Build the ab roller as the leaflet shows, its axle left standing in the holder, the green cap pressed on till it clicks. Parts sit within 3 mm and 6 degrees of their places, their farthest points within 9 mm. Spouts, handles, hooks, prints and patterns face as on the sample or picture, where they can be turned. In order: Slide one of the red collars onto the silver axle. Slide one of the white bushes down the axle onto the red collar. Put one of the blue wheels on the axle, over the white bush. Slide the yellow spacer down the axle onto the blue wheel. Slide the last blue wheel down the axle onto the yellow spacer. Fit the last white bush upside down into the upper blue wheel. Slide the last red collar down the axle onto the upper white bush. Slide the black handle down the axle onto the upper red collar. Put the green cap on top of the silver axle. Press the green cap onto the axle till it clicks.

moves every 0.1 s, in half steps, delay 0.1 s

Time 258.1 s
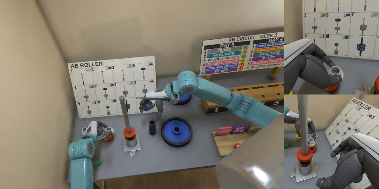C551 R497676365472588462419500559040t515509624i515584625m506544574e596666364 L450697359550580533556500417010t515470624i515436625m506455563e451674252

E509456
hold
hold
hold
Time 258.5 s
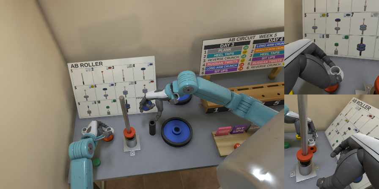C551 R497676365472588462419500559040t515509624i515584625m506544574e596666364 L450697359550580533556500417010t515470624i515436625m506455563e451674252

hold
Lt502482494i503517495
hold
L501496498
L505472493
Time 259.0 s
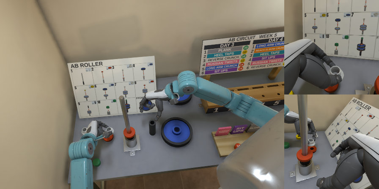C551 R497676365472588462419500559040t515509624i515584625m506544574e596666364 L450697359550580533556500417009t515470624i516435625m506455563e451674252

L509444487500498500500
L513418482
L513402478500496500500
L513396475
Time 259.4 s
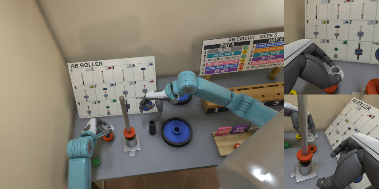C551 R497676365472588462419500559040t515509624i515584625m506544574e596666364 L452686357549580534556500417009t515470624i516435625m506455563e449671251

L513396475500496500500
L513396475
L513396475498496499500
L511396474498496499500
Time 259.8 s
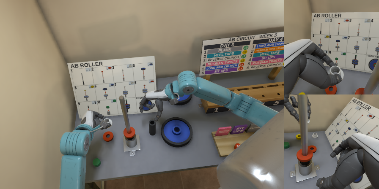C551 R497676365472588462419500559040t515509624i515584625m506544574e596666364 L454664351548580536559501419009t515470624i516435625m506455563e444664251

L513396475500496500500
L513396478500494500500
L519396479500494500500
L527398485501494498500
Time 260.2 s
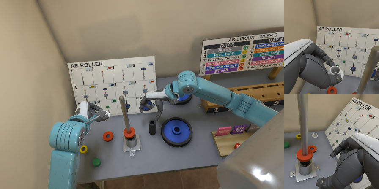C551 R497676365472588462419500559040t515509624i515584625m506544574e596666364 L457639345546580538563500422009t515470624i516435625m506455563e439651258

L534404490501494498500
L535426495500494500500t503483494
L533450501
L520474502500498500500
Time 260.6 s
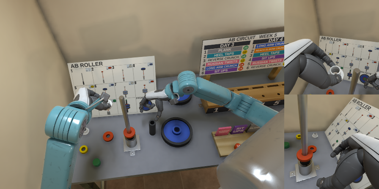C551 R497676365472588462419500559040t515509624i515584625m506544574e596666364 L464621344545580540566501425009t515469624i516435625m506455563e440640266

hold
hold
hold
R530502506499508502500t500497500i500503500 L522506520
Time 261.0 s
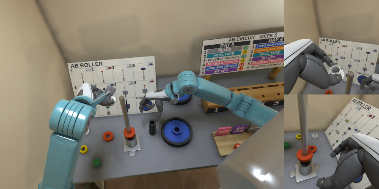C551 R497676365472588462419500559040t515509624i515584625m506544574e596666364 L466619344545580541567501425009t516469624i516435625m506455563e440639267

R562504512498518503500t500496500i500504500 L539510539
R590508514497530505500 L542510541
R601512512497536505500 L531510529
R604518509497538505500 L515516513
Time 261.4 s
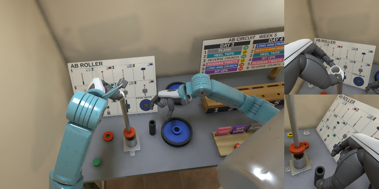C551 R511677368464587466430499571045t515506624i515588625m506544574e608669363 L473620351545580540566501425009t516469624i516435625m506455563e443639273

R603526506497538505500 L504520505
R596536499495538507500 L500520503
R585546493495538507500 L500522500
R567556488497538505500 L501538498
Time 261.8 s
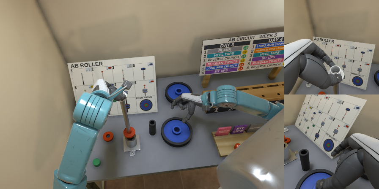C551 R532683369451584475453498588045t515505624i515588625m506544574e632673355 L474624352545580541567501425009t516469624i516435625m506455563e444642273

R547560484497536505500 L498558499
R525552486497532505500 L497580500
R507540490498524503500 L500596500
R499524494497512500500 L500604500e504560452
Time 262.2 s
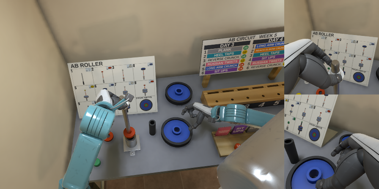C551 R540695366442581488478499598045t515505624i515588625m506544574e643680340 L474641352545580541567501425009t516469624i516435625m506455563e444653266

R500510497498504499500 L498606499e507556449
L500608500e510556451
L501608498e516554453
L500606500t501484495e519548455
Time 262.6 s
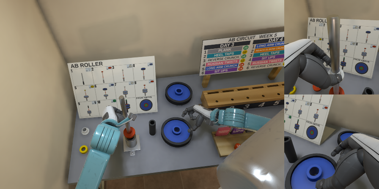C551 R540696366442581488480500598045t515505624i515588625m506544574e642681339 L474661352545580540567501425009t516469624i516435625m506455563e445663258

L500600500e519542459
L501580498
L500558500
L500540500
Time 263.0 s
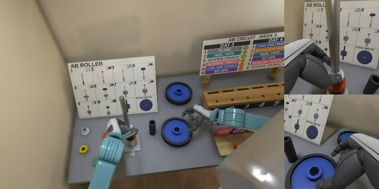C551 R540696366443581488480500598045t515505624i515588625m506544574e642681339 L474680352545580541567501425009t516469624i516435625m506455563e449672250

L500528500
L500514500
hold
hold
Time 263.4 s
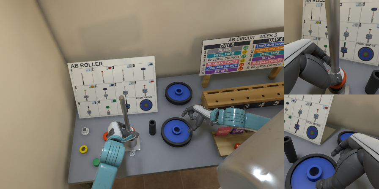C551 R540696366443581488480500598045t515505624i515588625m506544574e642681339 L474685352545580541567501425009t516470624i516435625m506455563e451674247

R490514498t500506500i500495500 L500502500t500492498i501509498
R480526498 L498500499t500501500i500501500
R472536495t500506500i500495500 Li500499500
R470542494t500505500i500495500 L500500500t500501500i500498500
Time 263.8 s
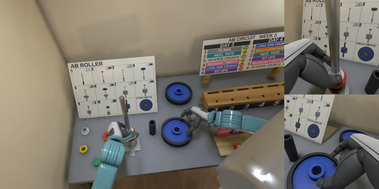C551 R536701365443581488480500598038t515511624i515583625m506544574e639684337 L474685352545580541567501425012t516472624i516434626m506455563e450674247

R470540494i500495500 Lt500501500i500498500
R476534496t500504500i500495500 L498498499t500502500i500497500
R482524497t500503500i500495500 L484492489t500505500i500496500m500501504
R490516498t500504500i500495500 L464488475i500497500m500502507
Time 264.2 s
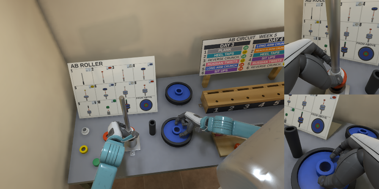C551 R531708364443581488480500598031t515515624i515578625m506544574e634688334 L473684351545580541567501426015t516474624i516431626m506455564e450673247

Ri500495500 L436500463t499503500m500501509
R498502499t500504500i500495500 L413516457
Rt500504500i500495500 L402530459t499501500m500499504
Ri500499500 L403538464m500500502
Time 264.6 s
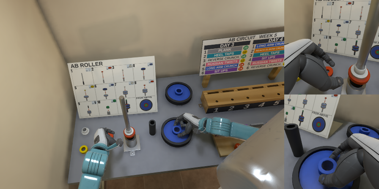C551 R530709364443581488480500598026t515518624i515574626m506544574e634688334 L456687342545580541567501425019t515476624i516429626m506457572e445669234

Rt501508499i501491498m500500499 L416532471m500500502
Rt502518496i503481495m500500497 L436522477
Rt503527493i504472491 L466512486
Rt502526493i503474492m500500497 L489504495
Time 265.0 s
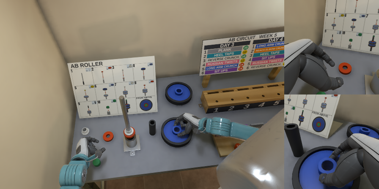C551 R530709364443581488480500598023t515520624i516572625m506544572e634688334 L442692337545580541567501425019t515477624i516429626m506457574e443665227

Rt502527493i503473492m500500497
Rm500500497 L500500500
R503496500500498500500m500500497
R512476501500492500500
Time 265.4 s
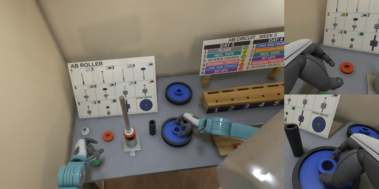C551 R531709364443581488480500598023t515520624i515571625m506544569e634688334 L442692337545580541567501425019t515477624i516429626m506457574e443665227

R524452504500484500500m500500497e534460538
R531426507500478500500e545438558
R532406513500474500500
R517394514500476500500m500500497
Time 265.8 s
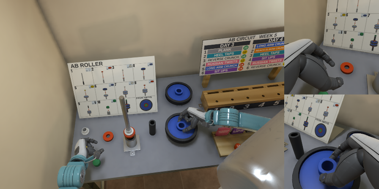C551 R536697365445581481467500595023t515520624i515571625m506544566e640681341 L442692337545580541567501425019t515477624i516429626m506457574e443665227

R497390515500480500500
R479392517500482500500
R469396517500484500500m500501499
R460398516500484500500
